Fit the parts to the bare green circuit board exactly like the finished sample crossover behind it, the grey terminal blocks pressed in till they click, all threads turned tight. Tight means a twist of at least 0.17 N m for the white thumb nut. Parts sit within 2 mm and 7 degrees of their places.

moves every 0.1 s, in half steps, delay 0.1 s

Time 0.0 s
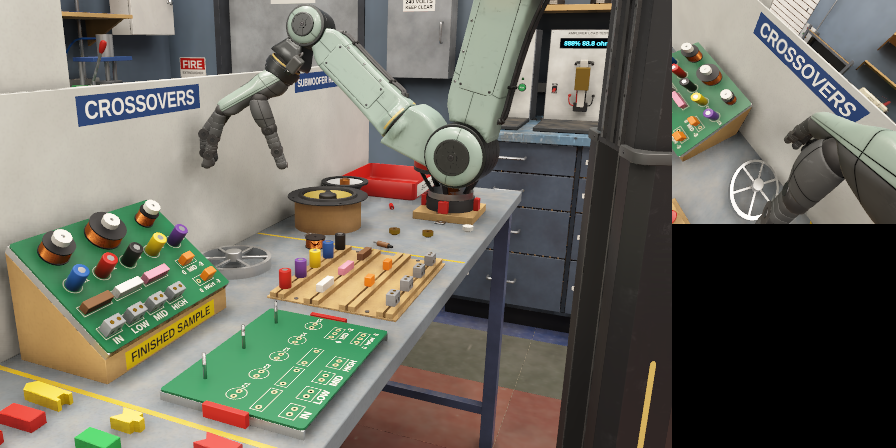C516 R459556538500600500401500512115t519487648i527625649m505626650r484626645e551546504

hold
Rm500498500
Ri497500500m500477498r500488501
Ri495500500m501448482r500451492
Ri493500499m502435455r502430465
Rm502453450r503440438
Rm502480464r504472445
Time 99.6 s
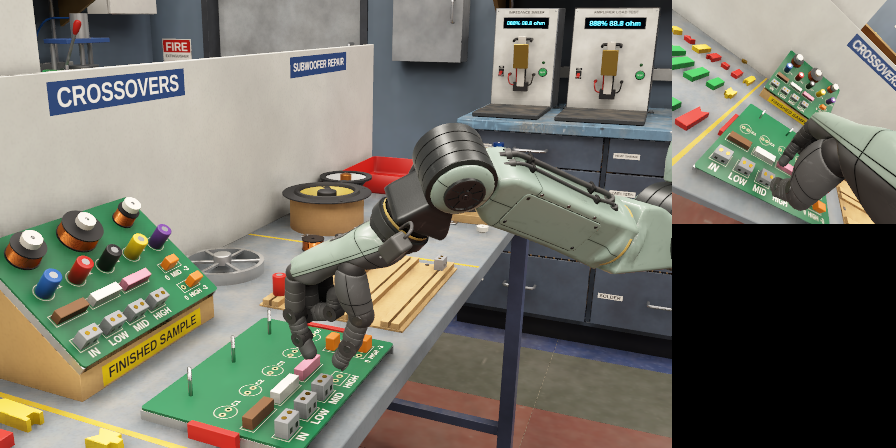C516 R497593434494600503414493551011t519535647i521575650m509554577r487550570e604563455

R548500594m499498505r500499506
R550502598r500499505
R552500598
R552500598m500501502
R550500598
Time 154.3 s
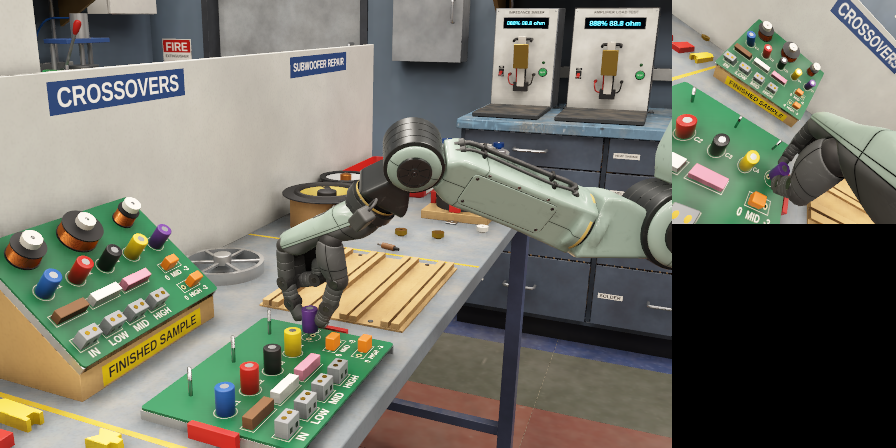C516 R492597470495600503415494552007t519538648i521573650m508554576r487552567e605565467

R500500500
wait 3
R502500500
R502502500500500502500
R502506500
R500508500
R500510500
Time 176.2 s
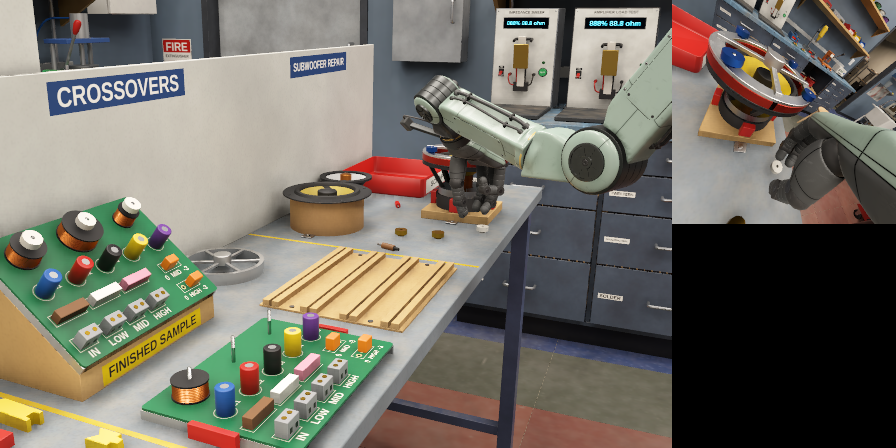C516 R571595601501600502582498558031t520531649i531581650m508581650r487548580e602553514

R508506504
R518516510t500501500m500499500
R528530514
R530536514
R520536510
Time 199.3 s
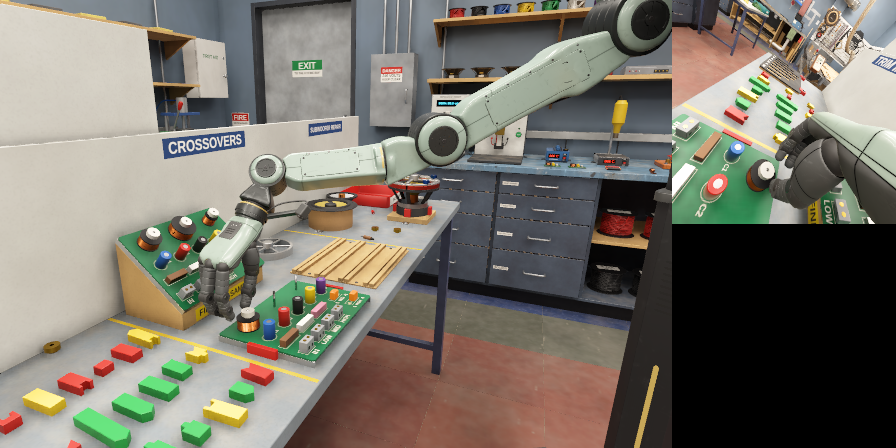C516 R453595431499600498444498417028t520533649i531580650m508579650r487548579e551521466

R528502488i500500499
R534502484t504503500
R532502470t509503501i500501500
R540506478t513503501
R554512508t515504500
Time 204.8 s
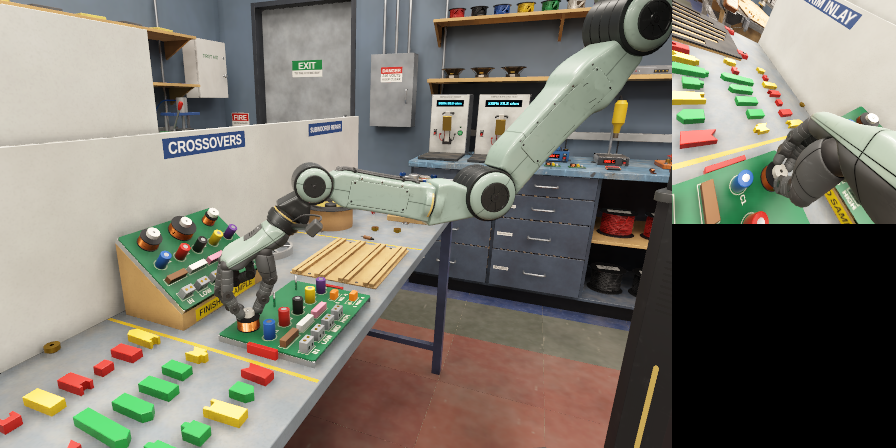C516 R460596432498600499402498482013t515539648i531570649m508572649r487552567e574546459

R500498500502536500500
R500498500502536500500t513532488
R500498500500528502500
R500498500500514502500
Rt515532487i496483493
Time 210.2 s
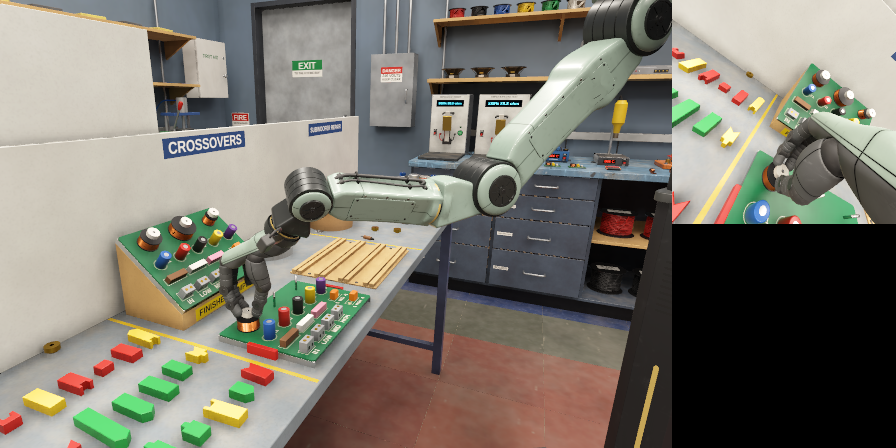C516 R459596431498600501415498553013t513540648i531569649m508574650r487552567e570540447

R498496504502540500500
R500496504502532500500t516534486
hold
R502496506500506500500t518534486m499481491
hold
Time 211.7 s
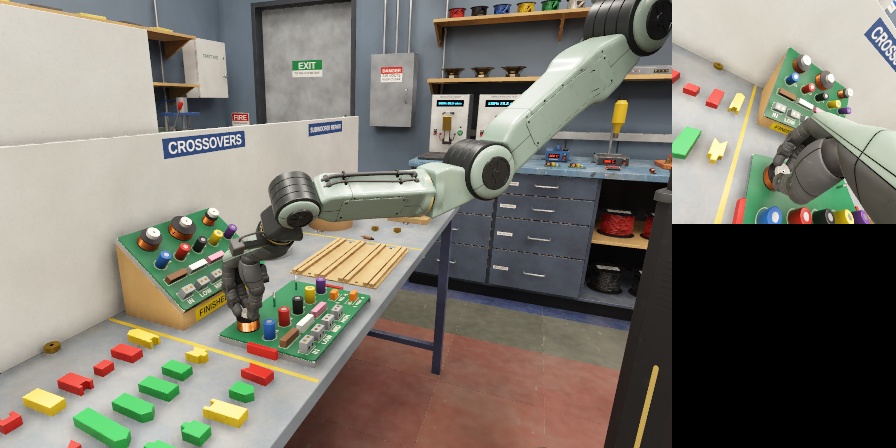C516 R459596430498600502432497573012t518541648i531568649m506575650r487552567e564532442

hold
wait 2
Rt510527489i497490496m501483492
Rt504511497i499496499m501493498
Rt500499500i500501500m499500500
Rm499500500
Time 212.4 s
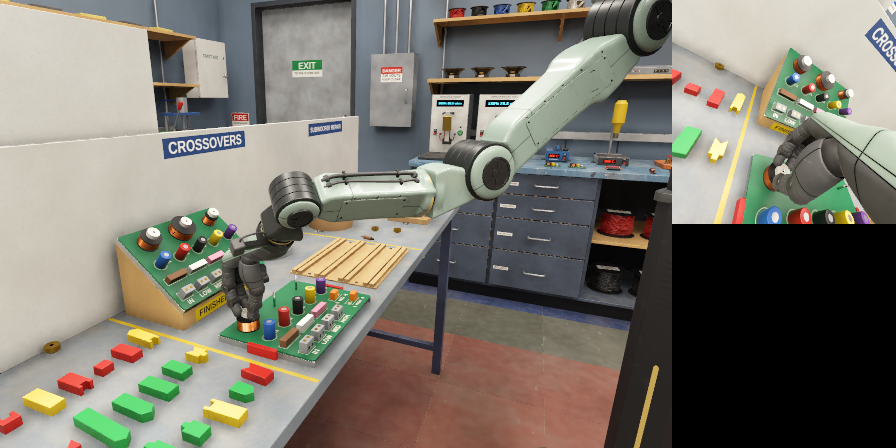C516 R459596430498600502431497573013t518540648i531569649m506575650r487552567e564532442

Rt501500500i500501500m500500499
Rt501500500i500501500m500500499
Rt501498500i500503500m500502500
Ri500503500m500502500
Ri500503500m500502500
Rm500501500
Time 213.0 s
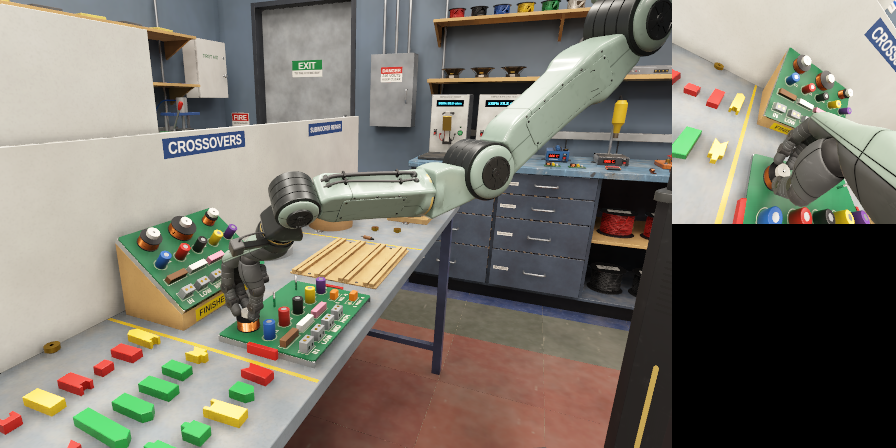C516 R459596430498600502432497573019t518537648i531572649m505578650r487552567e564532441

Rm500499500
Rt500499500m501498500r500499502
Rt501499500i500501501m502498500r500498506
Rt501497501i500504501m502500500r500497508
R500496504500502500500t501496501i500506501m501503500r500498508
R500494506500506500500t501496500m501503499r500499506
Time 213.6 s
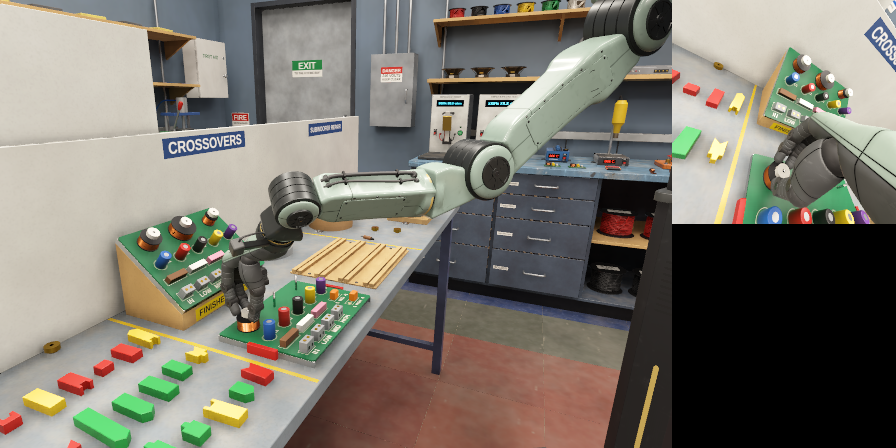C516 R459596431498600502432498573024t519535649i531576650m507578650r487549574e564532442

R500496506r500500504
hold
hold
R502498500
R502488500
R500476500
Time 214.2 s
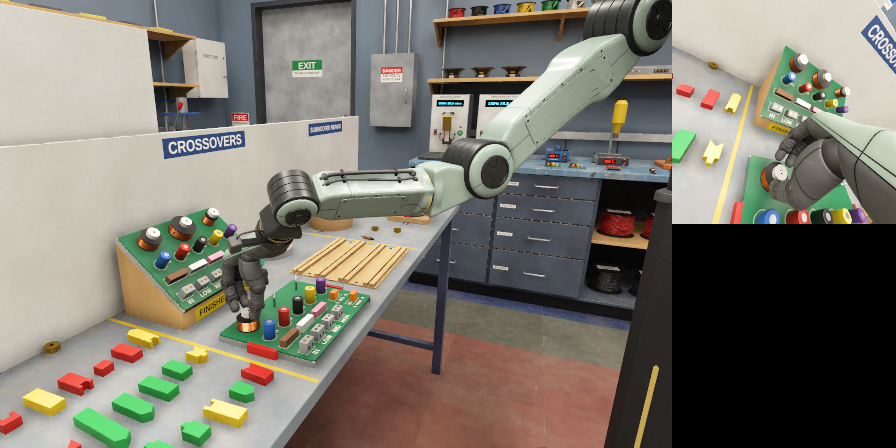C516 R459595431498600502434497575030t519531648i531580650m508581649r487548579e564532442

R502456502
R506440508t500499501i499502500m500501501
R518440526502498500500t500495501i499506500m500505501
R530450544504496500500t500492500i500509500m500508500
R540460558506494500500t500492500i500509500m500508500
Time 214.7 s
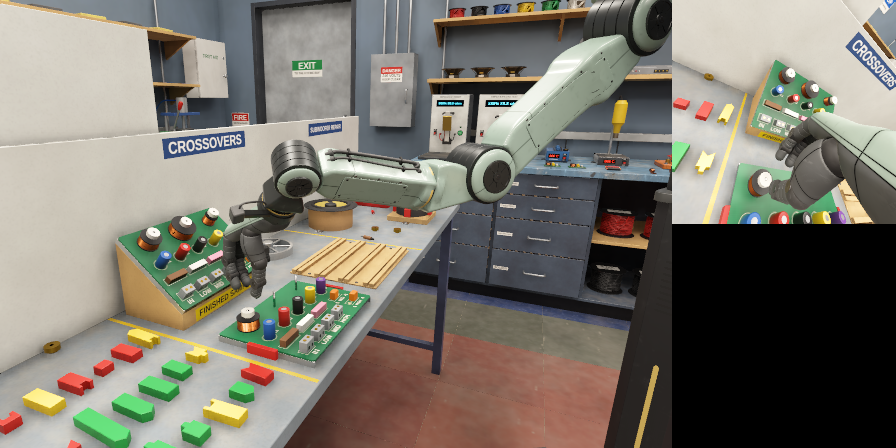C516 R461583434497600502433497574033t519530649i531582650m508582650r487548579e566535443

R546462568506492500500
R550464572508490500500i500502500
R554460580508490500500m500501500
R558458586510490500500
R564454594510490500500
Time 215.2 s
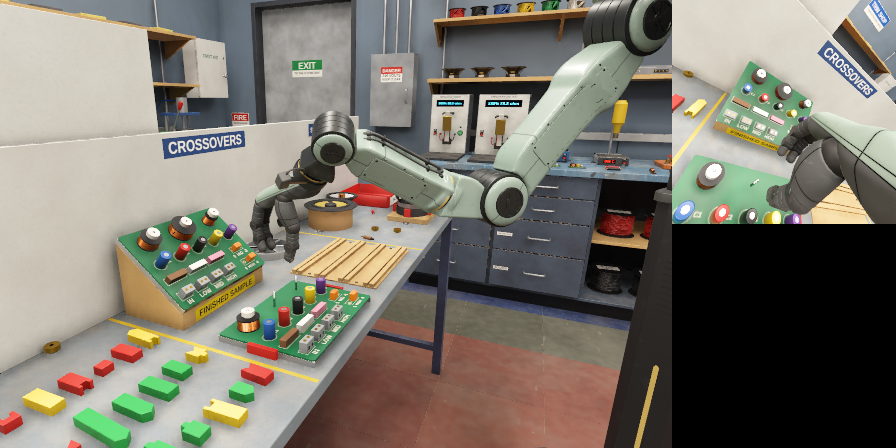C516 R473571452496600507428492568049t519522649i531591650m508590650r487548579e578549453

R568452600510490500500
R570448602510488502500
R570448604512488502500
R570448604512488500500
R570448604512488500500
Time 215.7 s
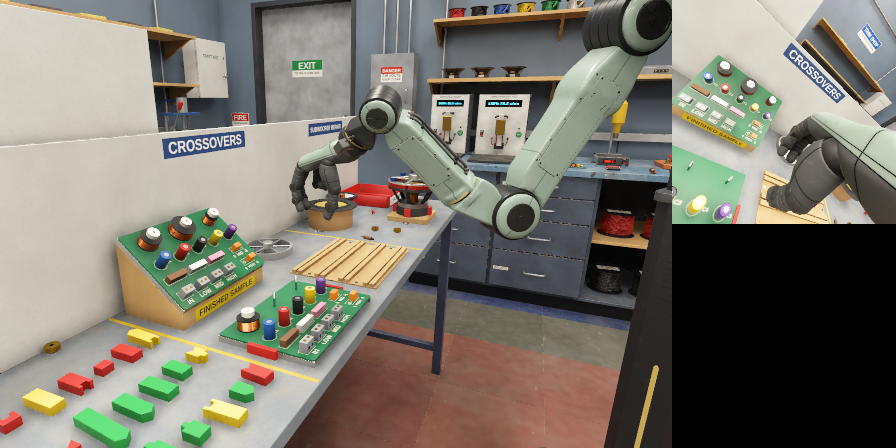C516 R492557479492598516421484559050t519522649i531591650m508591650r487548579e590558465

R570448602512488500500
R570448602510488500500
R570450604510488502500
R570448604512490502500
R568448600510490500500
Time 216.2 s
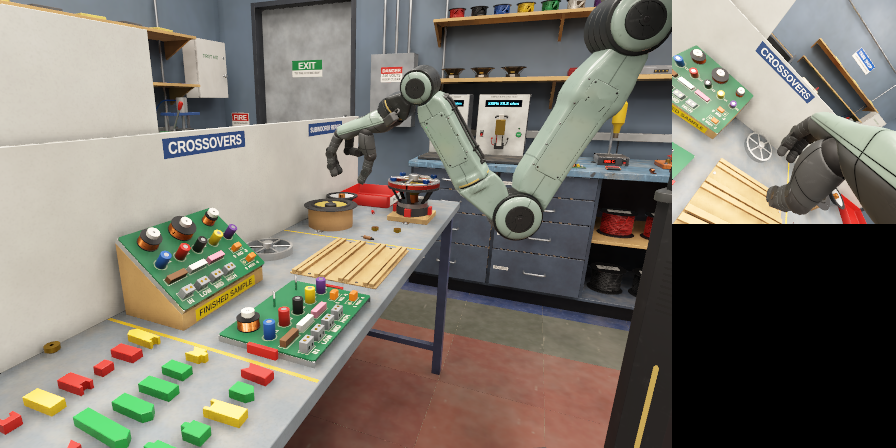C516 R511543508487596524415477547050t519522649i531591650m508591650r487548579e598562477

R566450598510488500500
R564452594510490502500
R562454590510490502500
R562454588510490502500
R562454588508490500500
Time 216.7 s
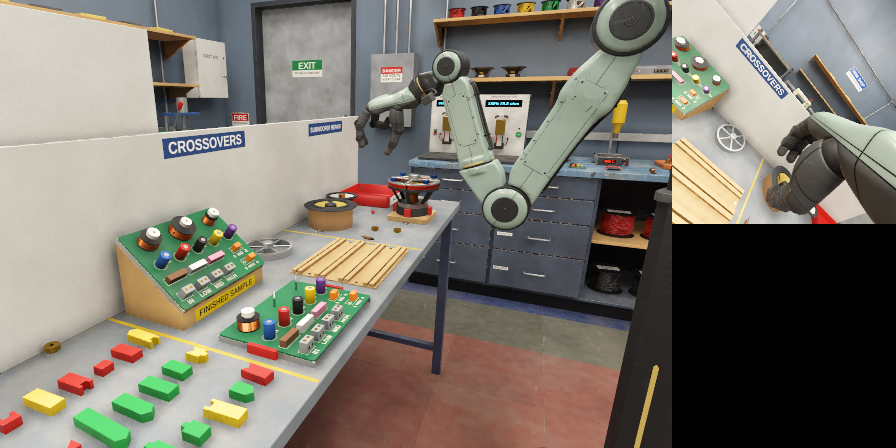C516 R529529535482593531411471535050t519522649i531591650m508591650r487548579e600561492

R560454588508490500500
R558456588508490502500
R560456588508490502500
R562454590510490502500
R564452594510490502500
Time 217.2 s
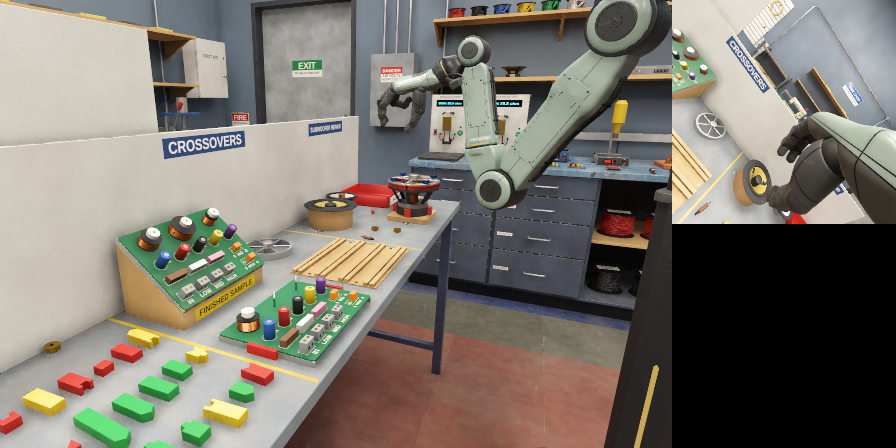C516 R545516559477590536408467523050t519522649i531591650m508591650r487548579e605554514

R560456588508490502500
R554460576506492502500
R540470556506494502500
R524482534
R510490516502500500500
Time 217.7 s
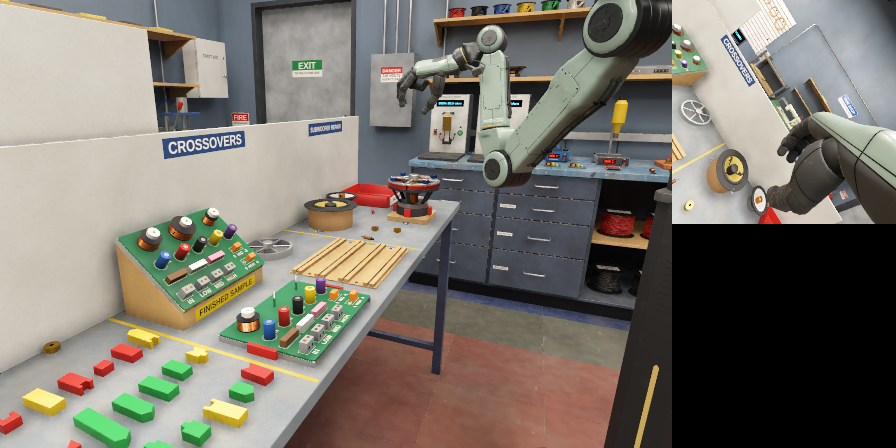C516 R560505582472587541407464512050t519522649i531591650m508591650r487548579e615546534

R502496506
hold
hold
hold
B500500498
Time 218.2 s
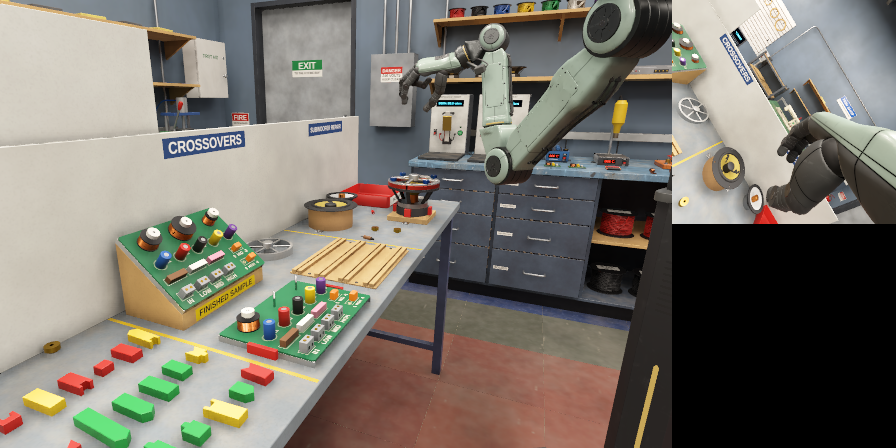C516 R562504584472586541407464511050t519522649i531591650m508591650r487548579e616544535

B500500492
B500500485
B500500477
B500500470
R504500500 B499500463
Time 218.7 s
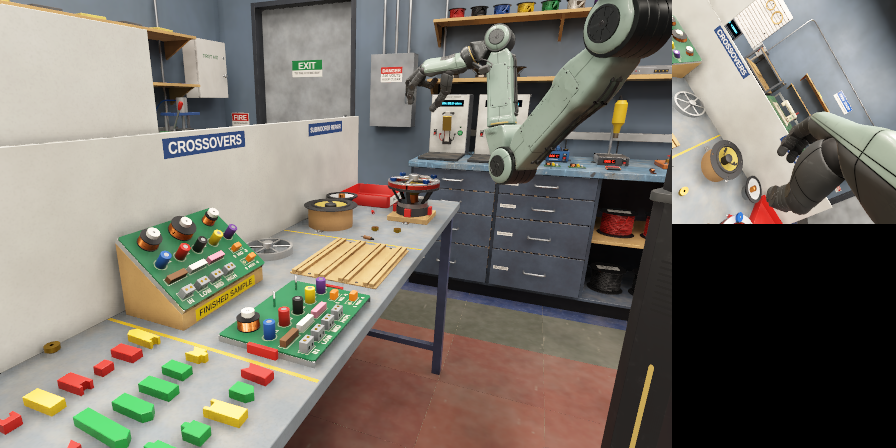C516 R569504588474586543408464516050t519522649i531591650m508591650r487548579e620544537

B499500458
R502500500 B499500452
B500500447
B500500442
B499500439
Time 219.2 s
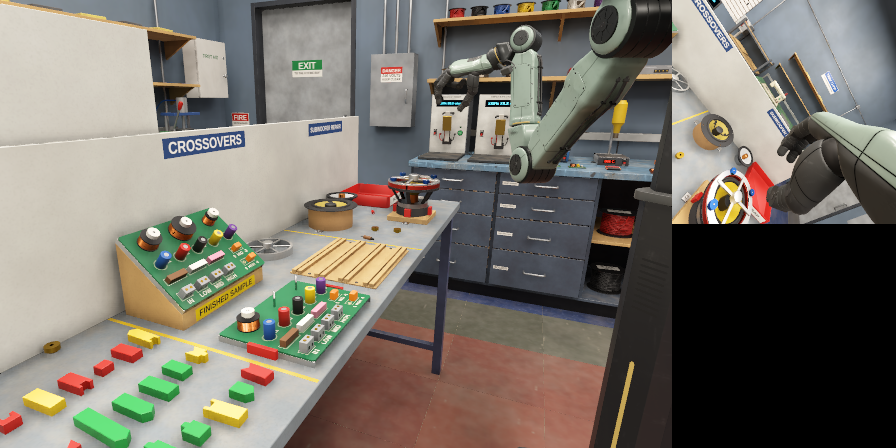C516 R595504601482586547412464532050t519522649i531591650m508591650r487548579e635544540

B499500437
B499500435
B499500433
B499500433
B500500434
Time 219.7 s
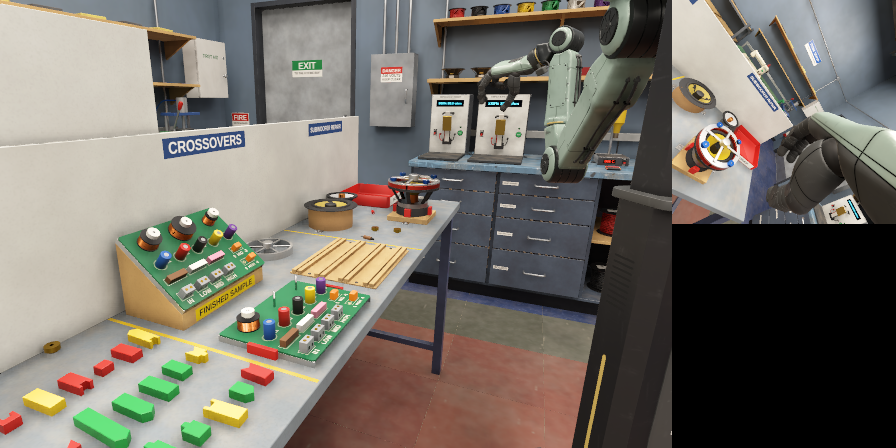C516 R633504609494587550423464553050t519522649i531591650m508591650r487548579e656544541

B500500435
B499500438
B499500441
B499500444
B499500449
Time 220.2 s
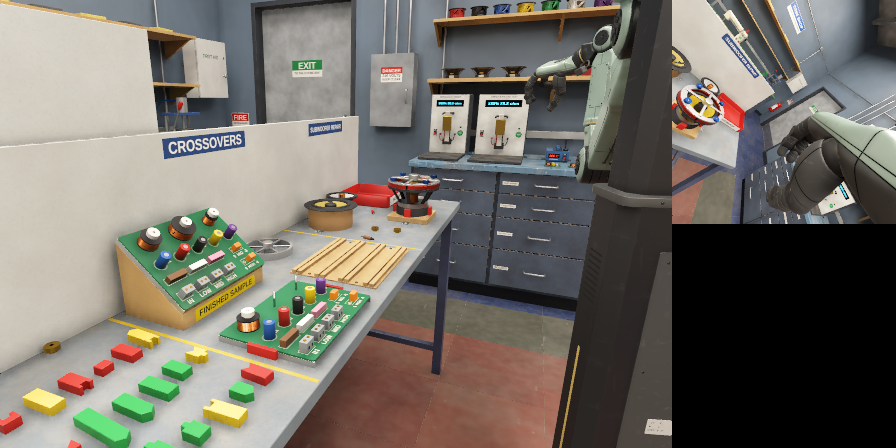C516 R667504609505587550437464568050t519522649i531591650m508591650r487548579e677544536

B500500455
B500500461
B500500466
R498500500 B499500473
B499500481
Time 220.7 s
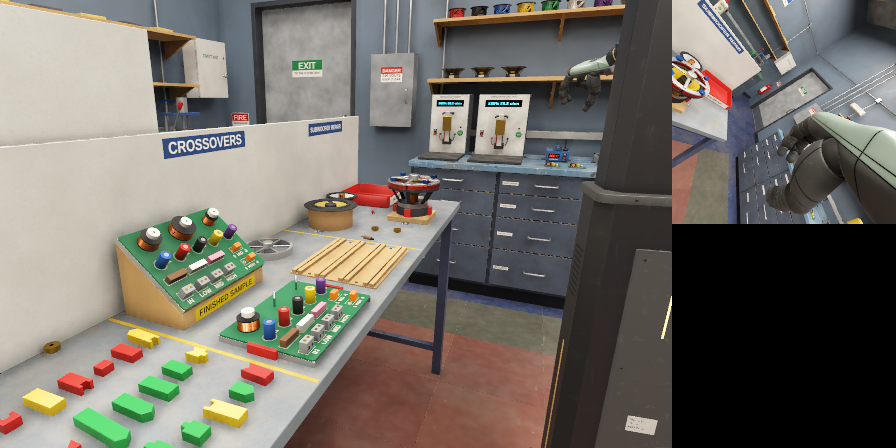C516 R695504603514587548450464579050t519522649i531591650m508591650r487548579e691544530

B500500489
R496500502 B501500495
B503500498
B508500498
B514500496
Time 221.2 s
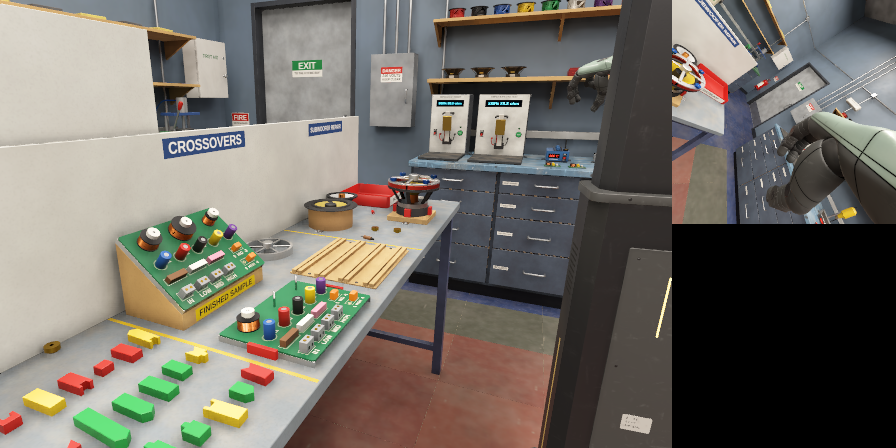C516 R699504603515586548452464580050t519522649i531591650m508591650r487548579e694545529

B519500494
B524500492
B530500490
B535500488
B540499486
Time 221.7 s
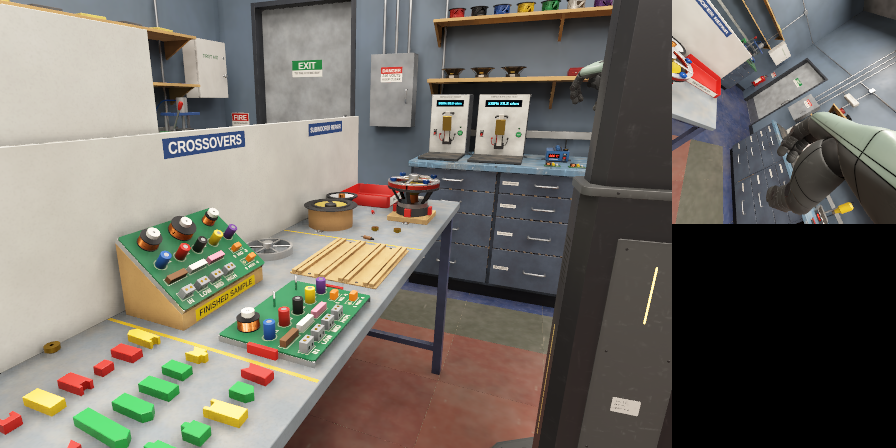C516 R706504612517586547454464581050t519522649i531591650m508591650r487548579e699545539

B544499485
B548499485
B551499484
R500500500 B555499482
B558499481
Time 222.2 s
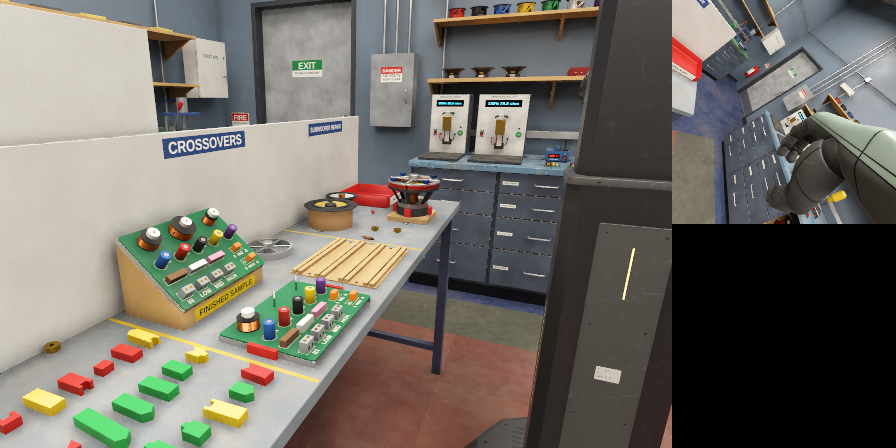C516 R724504632520586546459464584050t519522649i531591650m508591650r487548579e713545559

B560499480
B562499480
R502500500 B564499479
B565499478
B564499478
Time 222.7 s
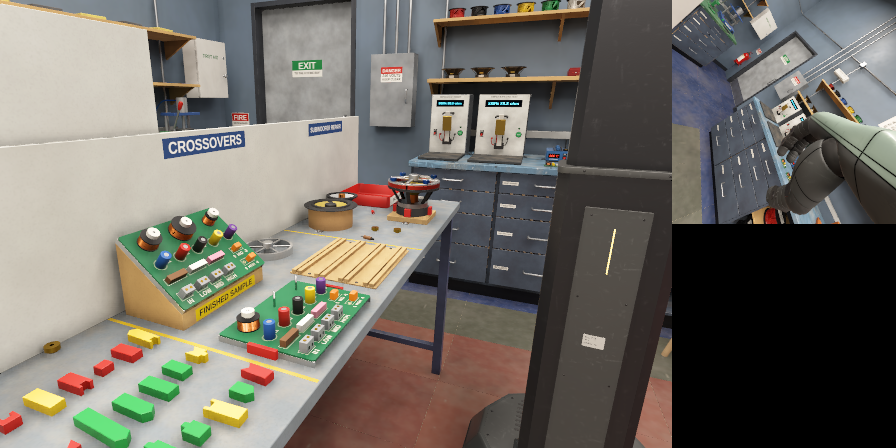C516 R752504660523586544467464587050t519522649i531591650m508591650r487548579e733545586

B565499478
B564498478
B563498478
B562499481
B560499482
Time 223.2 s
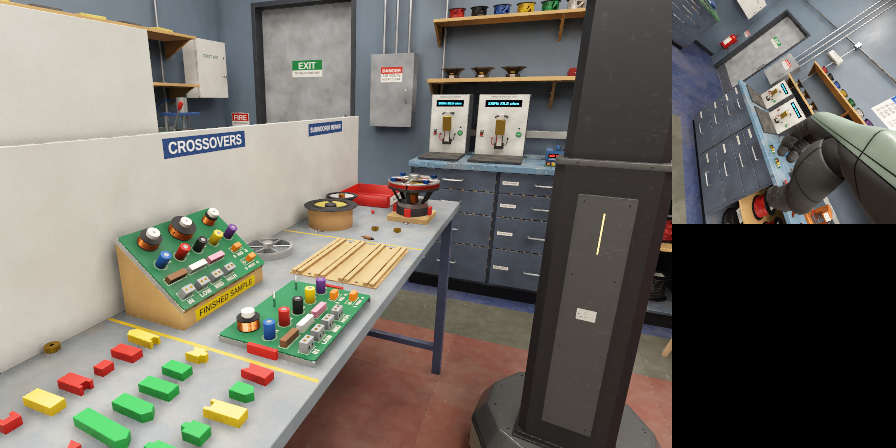C516 R782504684527587542474464590050t519522649i531591650m508591650r487548579e756544612

B558499481
B554499482
B551499483
B547499484
R498498498 B543499486
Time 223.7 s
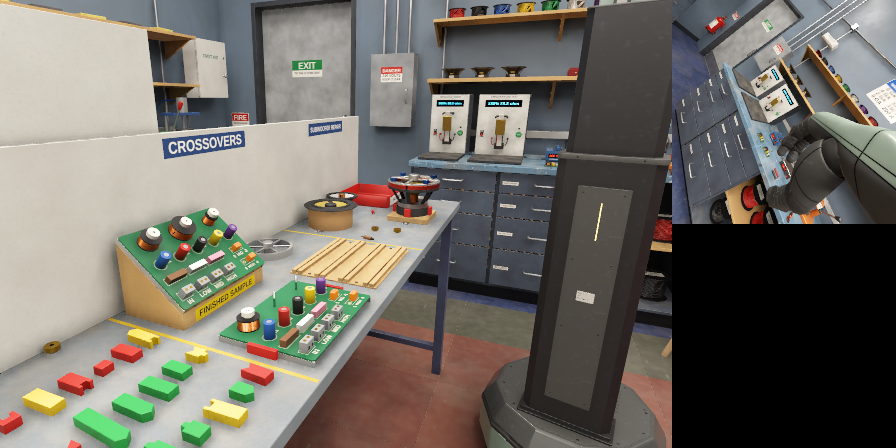C516 R808504702530587540481464591050t519522649i531591650m508591650r487548579e778544633

B539499488
B535499489
B529499491
B523500493
B518500496
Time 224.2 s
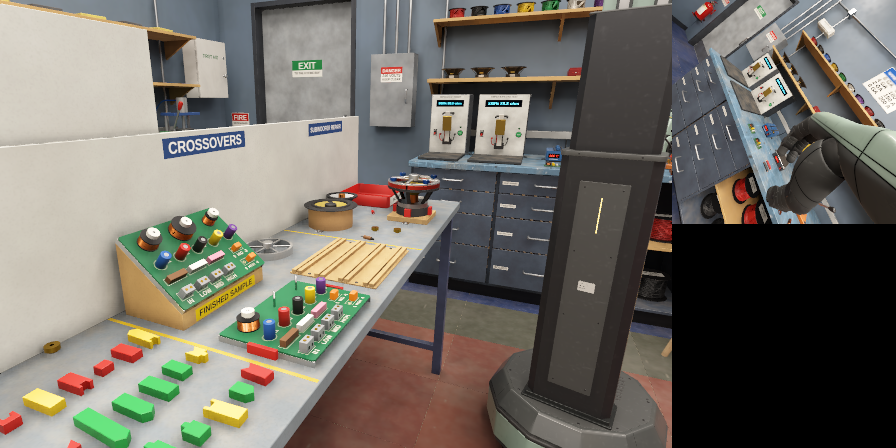C516 R826504713532587539485464592050t519522649i531591650m508591650r487548579e794544646

B513500496
B507500496
hold
hold
hold
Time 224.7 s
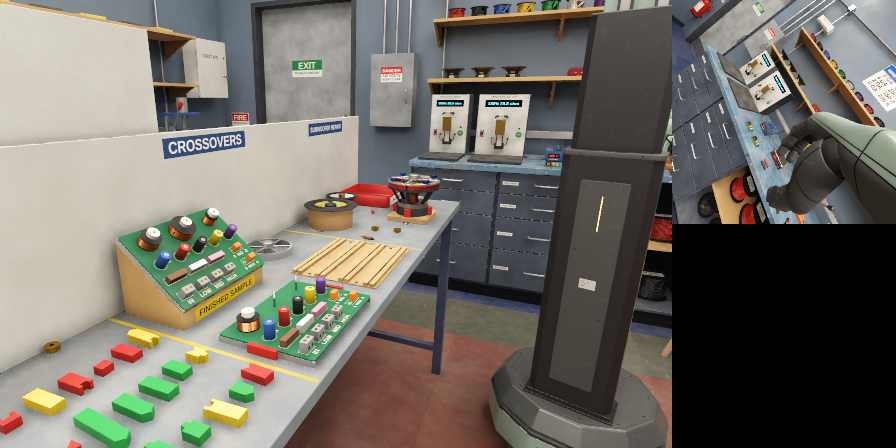C516 R830504716532587539486464592050t519522649i531591650m508591650r487548579e798544650

hold
hold
hold
B501500502
B504500505
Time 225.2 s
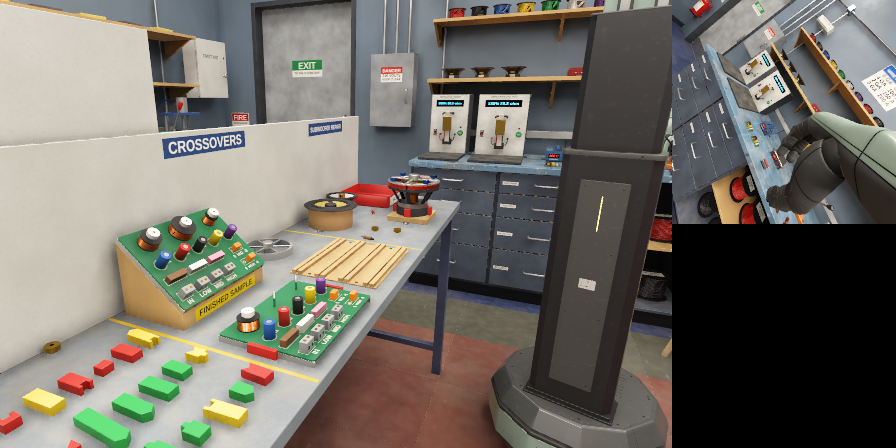C516 R830504716532587539486464592050t519522649i531591650m508591650r487548579e798544650

B509500509
B513500514
B516500518
B519500522
R498500500 B523501526
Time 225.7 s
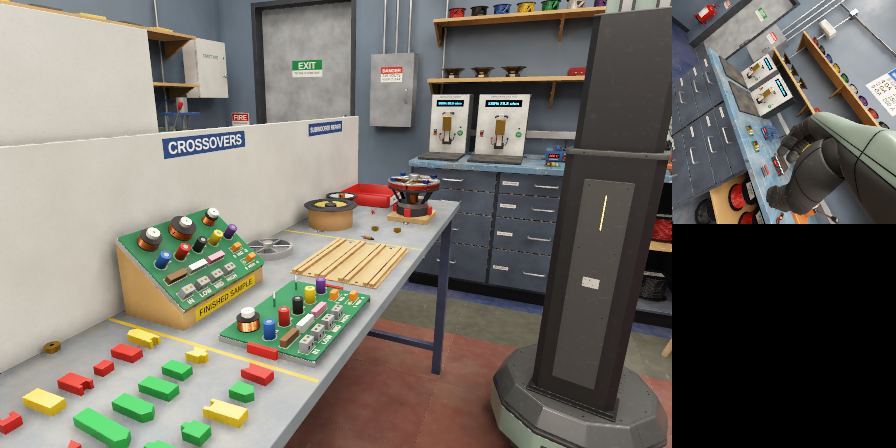C516 R828504725530586540482464592050t519522649i531591650m508591650r487548579e799544656

B527501530
B531501532
B534501535
R500500504 B537501540
B540502543
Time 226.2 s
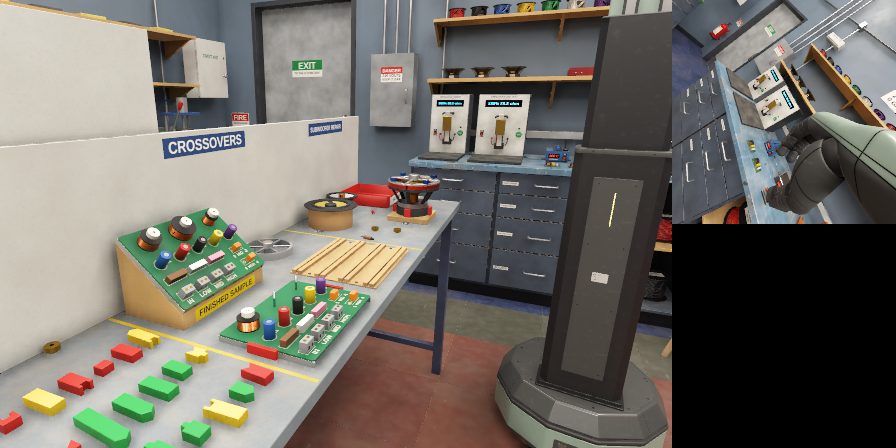C516 R821504750525586543470464589050t519522649i531591650m508591650r487548579e801545677

B543502546
B545502547
B548502550
B551503554
B554503557
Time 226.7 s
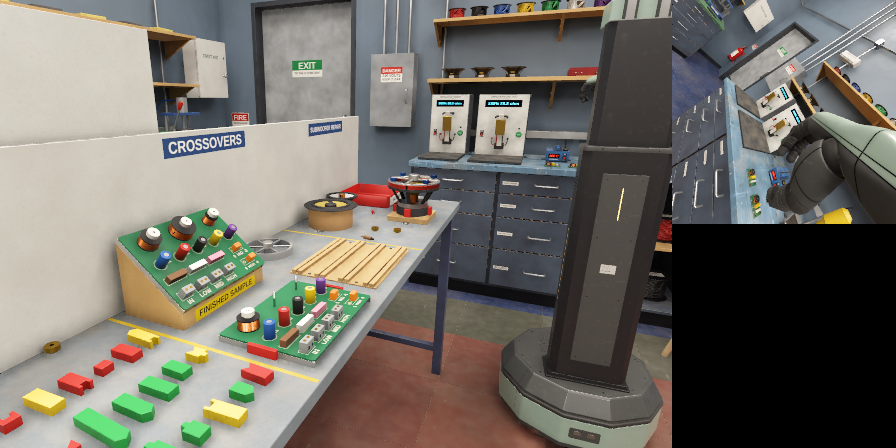C516 R805504785517586547455464582050t519522649i531591650m508591650r487548579e799544708

B556503558
B557504560
B559504563
B561504562
B563504563
